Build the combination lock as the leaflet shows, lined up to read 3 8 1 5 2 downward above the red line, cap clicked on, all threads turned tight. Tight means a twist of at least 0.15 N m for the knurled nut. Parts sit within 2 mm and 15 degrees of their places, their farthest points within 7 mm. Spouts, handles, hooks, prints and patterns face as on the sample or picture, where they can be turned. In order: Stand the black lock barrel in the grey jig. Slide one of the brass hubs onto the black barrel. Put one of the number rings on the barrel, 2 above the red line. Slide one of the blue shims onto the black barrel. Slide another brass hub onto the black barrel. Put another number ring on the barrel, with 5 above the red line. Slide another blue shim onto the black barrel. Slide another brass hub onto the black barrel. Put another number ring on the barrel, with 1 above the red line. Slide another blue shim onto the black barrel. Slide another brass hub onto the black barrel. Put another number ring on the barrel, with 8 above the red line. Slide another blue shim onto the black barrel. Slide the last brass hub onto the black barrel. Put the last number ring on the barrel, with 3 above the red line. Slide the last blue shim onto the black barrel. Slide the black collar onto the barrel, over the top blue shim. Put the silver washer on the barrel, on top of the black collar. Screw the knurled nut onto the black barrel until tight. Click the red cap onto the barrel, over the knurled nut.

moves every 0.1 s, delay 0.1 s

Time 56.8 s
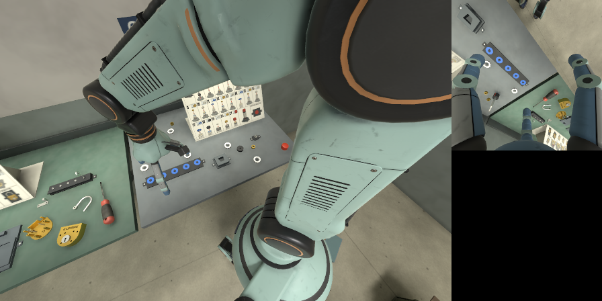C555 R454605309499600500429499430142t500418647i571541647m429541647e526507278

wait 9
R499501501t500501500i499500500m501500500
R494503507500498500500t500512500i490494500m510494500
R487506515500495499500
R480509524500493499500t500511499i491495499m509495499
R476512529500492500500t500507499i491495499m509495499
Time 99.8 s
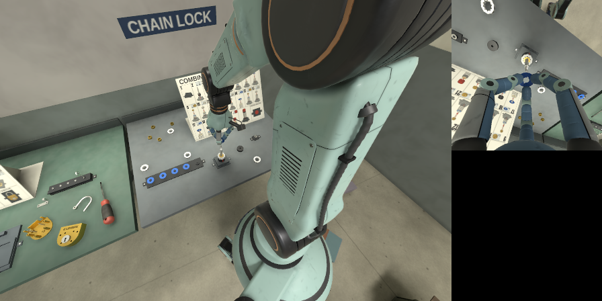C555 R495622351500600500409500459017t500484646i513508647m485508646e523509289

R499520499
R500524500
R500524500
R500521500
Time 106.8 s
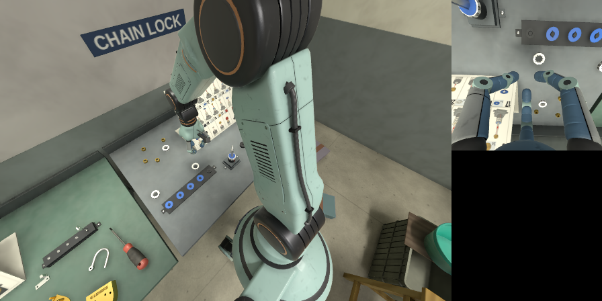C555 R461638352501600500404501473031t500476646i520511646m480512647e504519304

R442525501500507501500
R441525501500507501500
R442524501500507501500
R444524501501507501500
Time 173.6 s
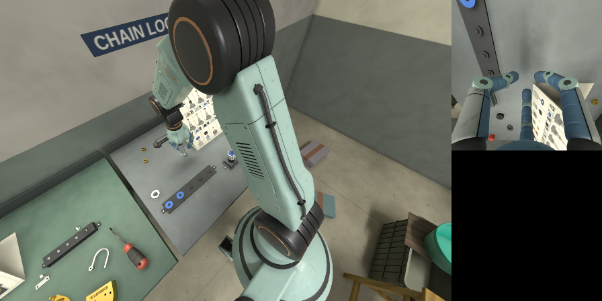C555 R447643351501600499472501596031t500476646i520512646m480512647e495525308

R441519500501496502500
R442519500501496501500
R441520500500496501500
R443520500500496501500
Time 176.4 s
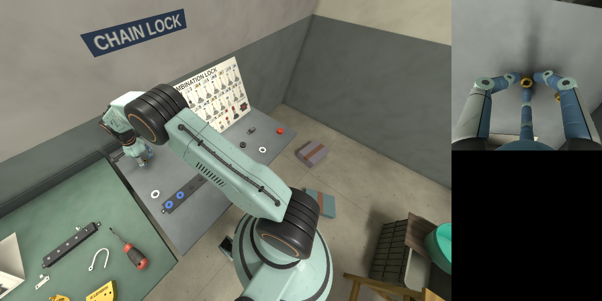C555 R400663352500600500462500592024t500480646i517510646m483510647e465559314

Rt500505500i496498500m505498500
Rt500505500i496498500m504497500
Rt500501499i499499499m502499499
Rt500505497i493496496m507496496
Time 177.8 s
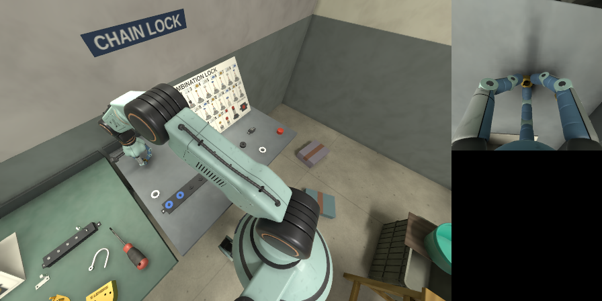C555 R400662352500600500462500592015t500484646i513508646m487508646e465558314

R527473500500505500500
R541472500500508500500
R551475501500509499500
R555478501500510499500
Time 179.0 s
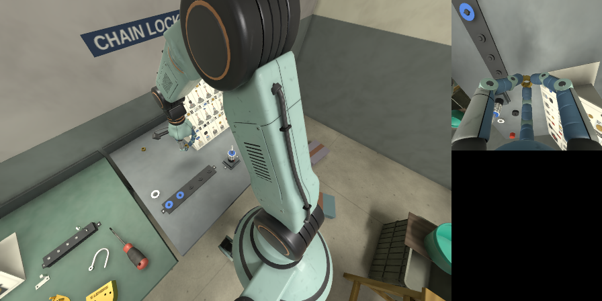C555 R464632352499600500501500600015t500485646i513508646m487508646e510515300

R559486500500510499500
R558487499500510499500
R557489499500510499500
R551492499500509499500
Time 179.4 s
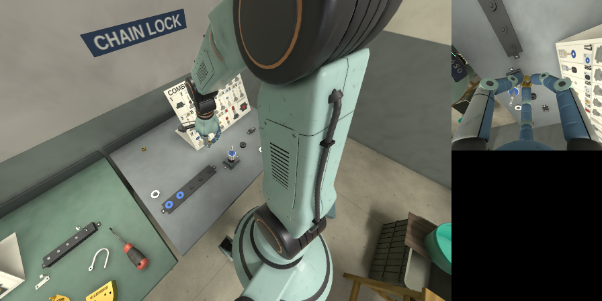C555 R489626351499600500516500599015t500484646i513508646m486507646e522509290

R542494499500507499500
R530495500499505499500
R519497500499503499500
R509499501
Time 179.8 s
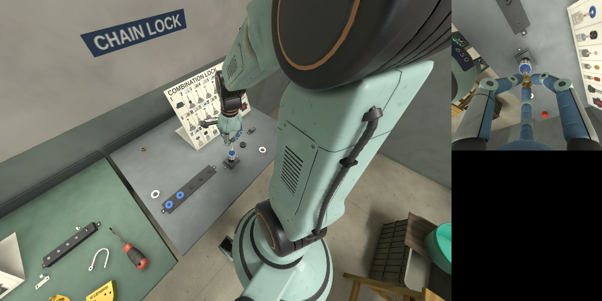C555 R506624350499600500525501597015t500484646i513508646m486507646e525508286

hold
R500500500500500499500m515492492
hold
hold
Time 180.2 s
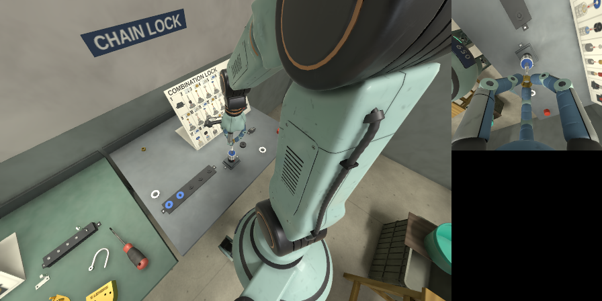C555 R507624350500600500526500597015t500484646i513508646m486508646e525508286

hold
hold
hold
R500506500i488492494m514491492
R501512500500501500500
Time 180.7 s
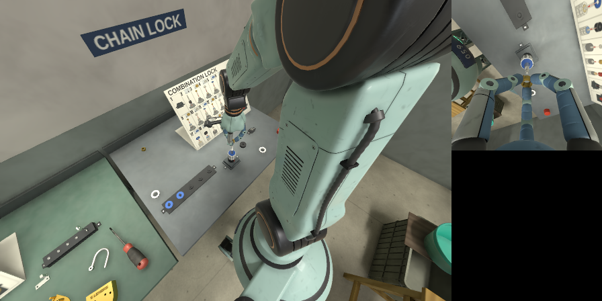C555 R507624350500600500526500597015t500484646i513508646m487508646e525508287

R501518500
R500522500
R500523499
R500520500
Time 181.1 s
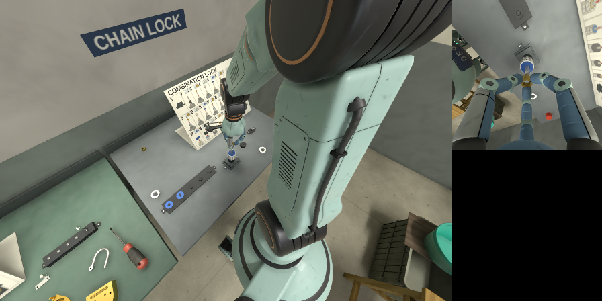C555 R507632350500600499527501596015t500484646i514507646m487508646e523510293

R500515500
R500511499
R500505500
R500502500
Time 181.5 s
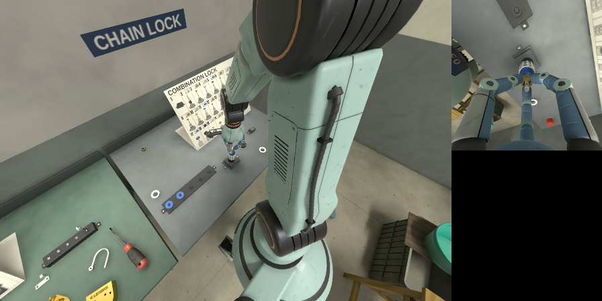C555 R507639350500600499527500596015t500484646i514507646m487508646e522511296

hold
hold
R500505500i487493493m513490492
R500510500
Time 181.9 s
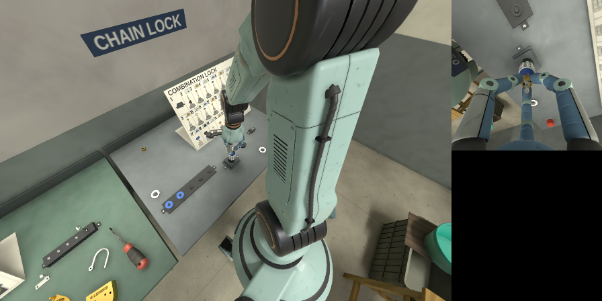C555 R507640350500600500527500596015t500484646i514507646m487508646e521511297

R500511500
R500509500
R500505499
hold
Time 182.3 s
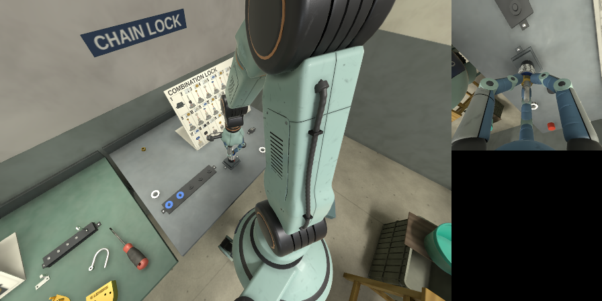C555 R507643350500600500527500596015t500484646i514508646m486507646e521512300

hold
Rt500509496i490494494m510493494
Rt500503499i496498499m504498499
Rt500499500i501501500m499500500
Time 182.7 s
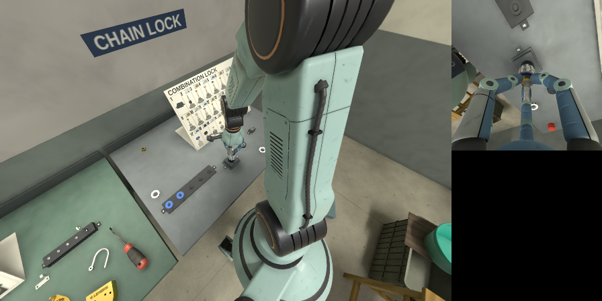C555 R507643350500600500527500596015t500484646i514508646m486507646e521512300

Rt500497500i503502500m497501500
Rt500496500i503502500m497502500
hold
Ri502501500m498501500
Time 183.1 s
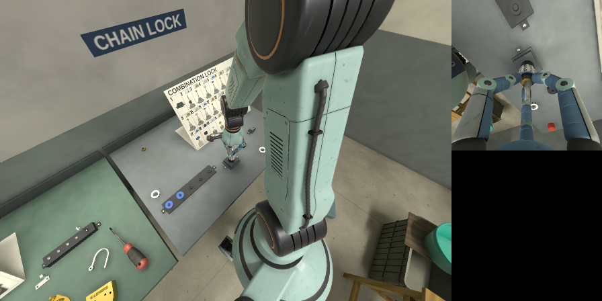C555 R507643350500600500527500596022t500481646i516510646m483509646e521512300

hold
Rt500499500m499501500
Ri501500500
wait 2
R500490500t500490500i509505500m491505500
R500479500501500500500
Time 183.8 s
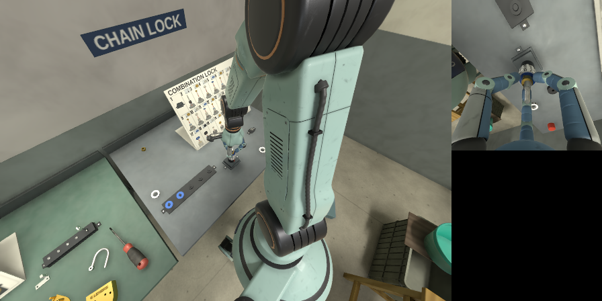C555 R507643350500600499527500596027t500479646i518510646m482511647e521512300

R500467500m493504500
R498461499
R490467495500499500500
R479479489499498500500
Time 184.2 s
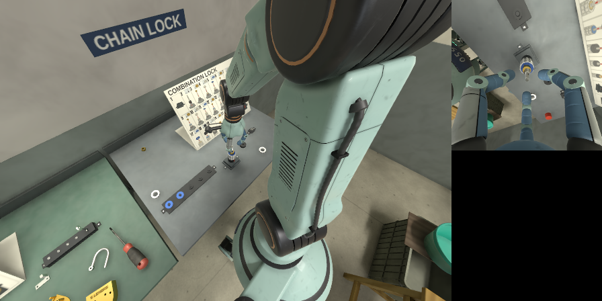C555 R505627349500600501526499597046t500469646i527515646m474515647e525508287

R464494483499496500500
R453506477500495500500
R448516473500494500500
R447520473499493501500
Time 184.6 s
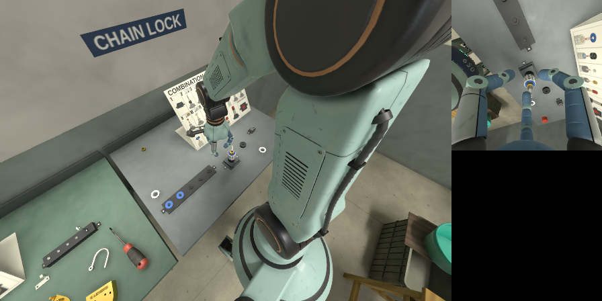C555 R487628340501600501519499598046t500469646i527515646m474515647e522508286

R448522474499493501500
R447525473500493501500
R447526473500493501500
R449525474499493501500
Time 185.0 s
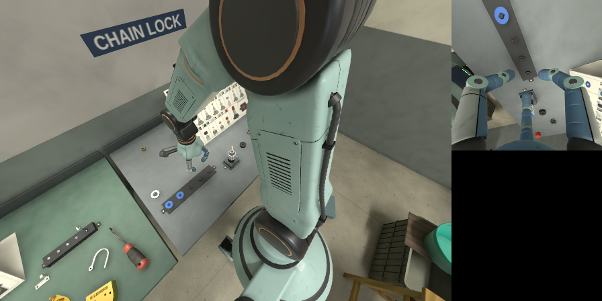C555 R467637330501600501510499599046t500469646i527515646m474515647e513511291

R448526474499492501500
R448526474500492502500
R449526474500493501500
R450525475500493501500
